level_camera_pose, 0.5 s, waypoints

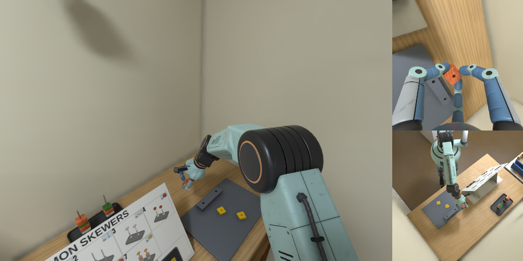R -47 571 604, -42 87 26, 11 -24 97, 26, tips 0 -25 146, 11 6 142, -20 14 146. Base. Camera 738, 0 47 88, 100 0 0
R488643401458587526511476597026t500500500i500500500m500500500 B500500500

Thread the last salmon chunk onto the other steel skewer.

R462637407460587529515475596011t500508497i500501499m506489495
